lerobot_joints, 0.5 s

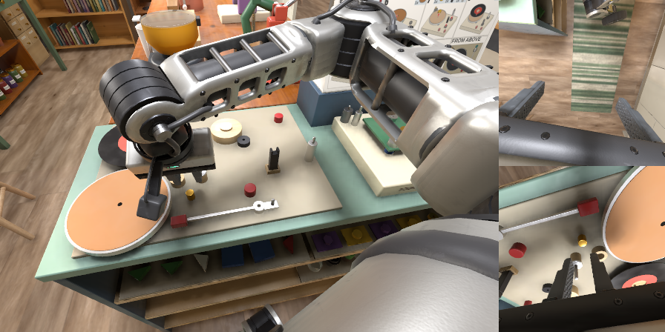R joints 90 28 -91 122 -108 98 -66, 388 -85 72, 31 -13 -94, 37 93 -1, 27. L joints 129 85 -98 124 111 -113 103, 290 351 210, 0 0 -100, -87 50 0, 110. Torso joints 319. Base. Head -32 48. Camera 107 -41 391, 57 -36 -74, -53 -85 0
{"right_j1.pos": 90.1, "right_j2.pos": 28.4, "right_j3.pos": -90.9, "right_j4.pos": 122.0, "right_j5.pos": -108.2, "right_j6.pos": 98.0, "right_j7.pos": -65.7, "right_grip.pos": 24, "left_j1.pos": 129.3, "left_j2.pos": 85.0, "left_j3.pos": -98.3, "left_j4.pos": 124.4, "left_j5.pos": 111.2, "left_j6.pos": -113.0, "left_j7.pos": 103.5, "left_grip.pos": 100, "t1.pos": 319.3, "forward.pos": 0.0, "left.pos": 0.0, "turn_left.pos": 0.0, "pan.pos": -32.0, "tilt.pos": 47.9}

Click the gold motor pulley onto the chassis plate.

{"right_j1.pos": 89.0, "right_j2.pos": 27.8, "right_j3.pos": -91.9, "right_j4.pos": 121.5, "right_j5.pos": -110.2, "right_j6.pos": 96.6, "right_j7.pos": -66.1, "right_grip.pos": 24, "left_j1.pos": 129.3, "left_j2.pos": 85.0, "left_j3.pos": -98.3, "left_j4.pos": 124.4, "left_j5.pos": 111.2, "left_j6.pos": -113.0, "left_j7.pos": 103.4, "left_grip.pos": 100, "t1.pos": 319.4, "forward.pos": 0.0, "left.pos": 0.0, "turn_left.pos": 0.0, "pan.pos": -31.8, "tilt.pos": 47.9}
